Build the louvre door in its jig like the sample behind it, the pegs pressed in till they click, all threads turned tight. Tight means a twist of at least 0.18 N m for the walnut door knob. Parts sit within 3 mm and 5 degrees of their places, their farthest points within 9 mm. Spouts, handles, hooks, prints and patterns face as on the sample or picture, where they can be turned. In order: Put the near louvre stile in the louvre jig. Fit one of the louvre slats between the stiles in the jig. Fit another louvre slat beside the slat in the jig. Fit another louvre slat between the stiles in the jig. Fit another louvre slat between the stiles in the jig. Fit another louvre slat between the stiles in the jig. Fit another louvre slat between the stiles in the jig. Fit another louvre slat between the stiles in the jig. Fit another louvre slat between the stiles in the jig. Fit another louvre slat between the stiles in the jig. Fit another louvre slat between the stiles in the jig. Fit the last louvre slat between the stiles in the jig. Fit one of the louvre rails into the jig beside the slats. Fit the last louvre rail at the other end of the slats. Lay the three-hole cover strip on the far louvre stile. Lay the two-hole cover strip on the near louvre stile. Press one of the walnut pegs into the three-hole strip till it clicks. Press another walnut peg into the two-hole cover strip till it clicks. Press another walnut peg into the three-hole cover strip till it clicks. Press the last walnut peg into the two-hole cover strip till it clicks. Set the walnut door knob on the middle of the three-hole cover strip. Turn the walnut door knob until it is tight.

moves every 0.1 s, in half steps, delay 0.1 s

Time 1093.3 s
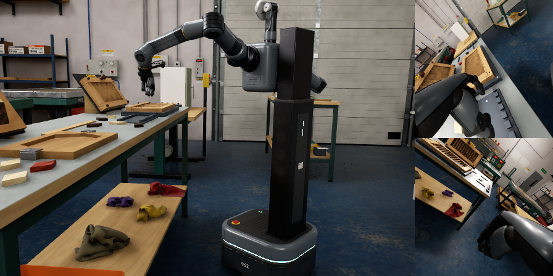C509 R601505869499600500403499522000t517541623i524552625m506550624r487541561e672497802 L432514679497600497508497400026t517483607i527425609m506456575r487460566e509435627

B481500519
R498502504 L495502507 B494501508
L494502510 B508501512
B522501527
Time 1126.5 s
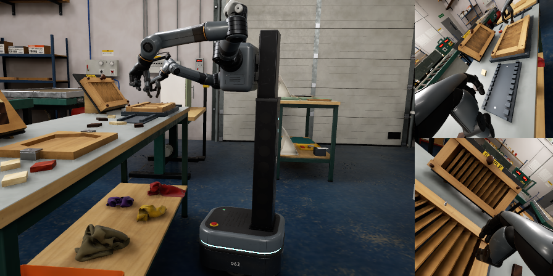C509 R415518807500600500400500508023t517527623i525566625m506566624r487540567e519494847 L427506642500600500570500429026t517483608i527425609m506457574r487459566e529441614

R528500605e557474534
R528500605
R526500604
R526500604
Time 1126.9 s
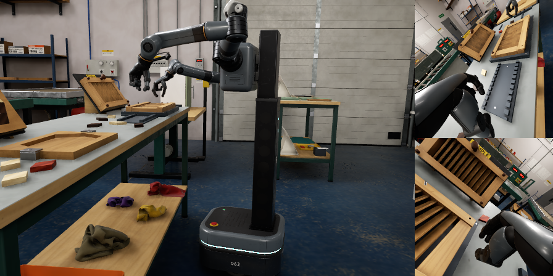C509 R422518832500600500400500508023t517527623i525566625m506566624r487540567e532489854 L427506642500600500570500429026t517483608i527425609m506457574r487459566e529441614

R526500604
R528500605
R528500605
R529500603
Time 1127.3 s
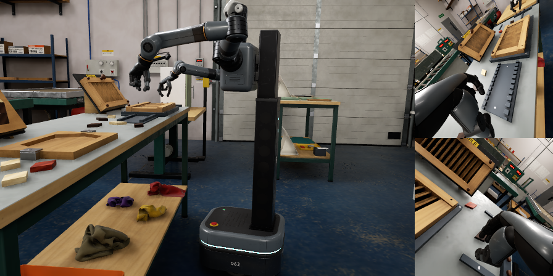C509 R428518855500600500400500508023t517527623i525566625m506566624r487540567e541485858 L427506642500600500570500429026t517483608i527425609m506457574r487459566e529441614

R527500602
R526502599
R525502592
R521508576
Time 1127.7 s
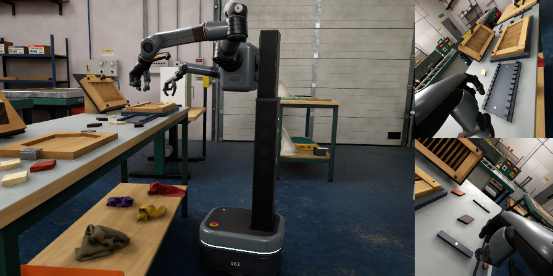C509 R434518878500600500400500508023t517527623i525566625m506566624r487540567e545481859 L427506642500600500570500429026t517483608i527425609m506457574r487459566e529441614

R514524551
R506542526
R502548510
R501544503
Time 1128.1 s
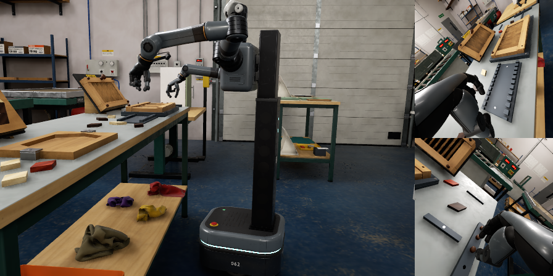C509 R437524890500600500400500508023t517527623i525566625m506566624r487540567e545482859 L427506642500600500570500429026t517483608i527425609m506457574r487459566e529441614

R502536501
R500528500
R500520500
R500516500
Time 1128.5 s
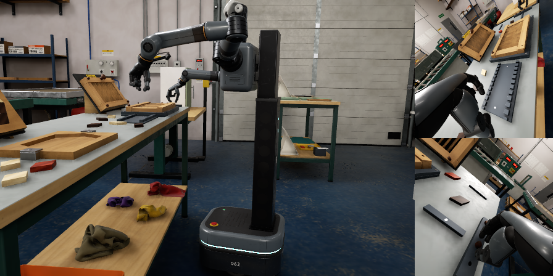C509 R437532890500600500400500508023t517527623i525566625m506566624r487540567e545485858 L427506642500600500570500429026t517483608i527425609m506457574r487459566e529441614

R500510500
hold
hold
R496502498t500504500i500496500m500496500
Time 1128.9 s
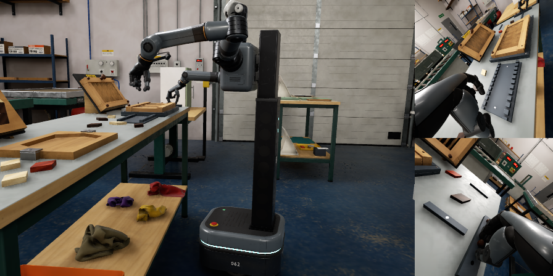C509 R437534890500600500400500508023t517527623i525566625m506566624r487540567e544486858 L427506642500600500570500429026t517483608i527425609m506457574r487459566e529441614

hold
R496500498i500496500m500496500
Rt500504500i500495500m500496500
Rt500504500i500495500m500496500
